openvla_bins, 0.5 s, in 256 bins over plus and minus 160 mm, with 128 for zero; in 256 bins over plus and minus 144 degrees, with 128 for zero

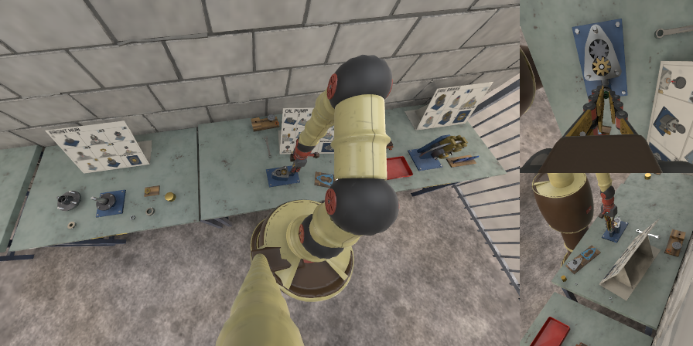R 203 -25 1015, 0 38 92, -6 -92 38, 10. Base. Camera 1027, 0 -38 -93

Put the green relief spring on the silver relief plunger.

128 128 128 128 128 128 48 128 128 128
